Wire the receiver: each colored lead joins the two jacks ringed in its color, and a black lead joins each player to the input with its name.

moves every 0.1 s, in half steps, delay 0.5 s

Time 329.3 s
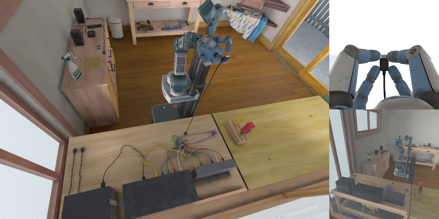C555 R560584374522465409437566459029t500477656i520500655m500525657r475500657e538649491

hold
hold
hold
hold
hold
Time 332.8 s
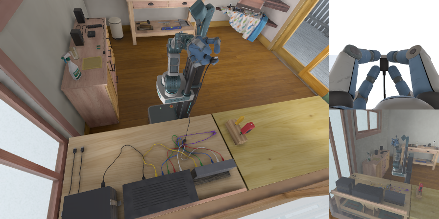C555 R548584371523465409437566459029t500477656i520500655m500525657r475500657e526649488

B505500500
B506500500
B508500500
B509500501
B509500501
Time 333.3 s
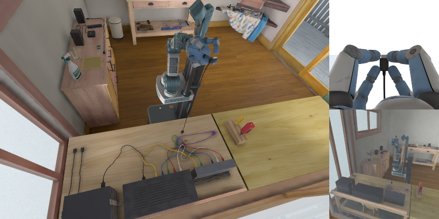C555 R547584371523465409437566459029t500477656i520500655m500525657r475500657e525649488

B510500501
B510500500
B510500500
B510500500
B509500501
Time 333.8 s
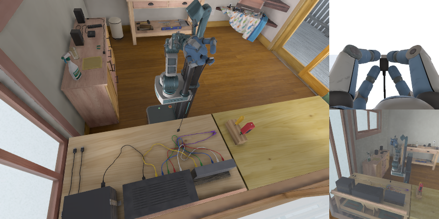C555 R543584370523465409437566459029t500477656i520500655m500525657r475500657e520649487

B508500501
B507500500
B506500500
B505500500
B503500500
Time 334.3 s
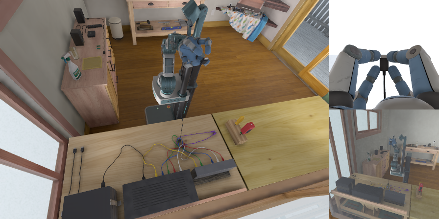C555 R538584368523465409437566459029t500477656i520500655m500525657r475500657e515649485

hold
B501500500
B502500500
B504500501
B505500501
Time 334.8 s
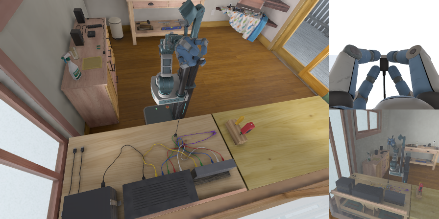C555 R535584368523465409437566459029t500477656i520500655m500525657r475500657e512649485

B507500501
B508500500
B509500500
B509500500
B510500501
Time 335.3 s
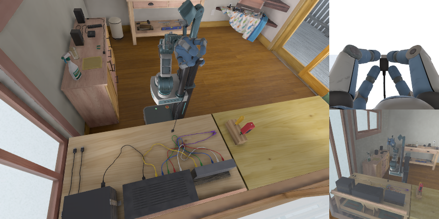C555 R534584367523465409437566459029t500477656i520500655m500525657r475500657e511649484

B510500501
B510500501
B509500500
B509500500
B508500500
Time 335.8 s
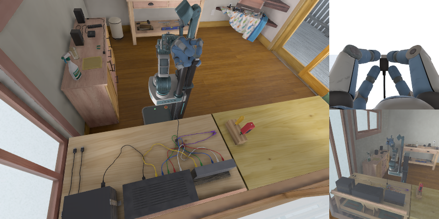C555 R530584366523465409438566459029t500477656i520500655m500525657r475500657e506649483

B507500501
B506500500
B505500500
hold
hold
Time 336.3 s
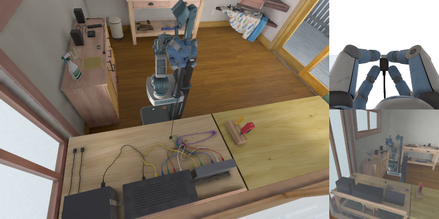C555 R525584365523465409438566458029t500477656i520500655m500525657r475500657e502649482

B501500500
B503500500
B504500501
B505500501
B507500501
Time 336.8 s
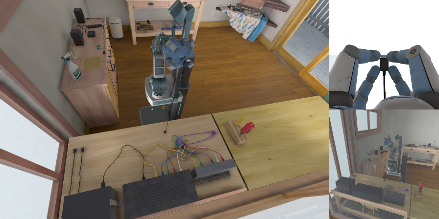C555 R522584365524465409438566458029t500477656i520500655m500525657r475500657e499649481

B508500500
B509500500
B509500500
B510500501
B510500501
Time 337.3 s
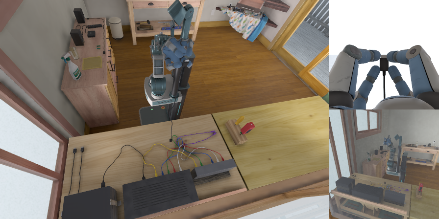C555 R521584364524465409438566458029t500477656i520500655m500525657r475500657e498649481

B510500501
B510500500
B509500500
B508500500
B507500501
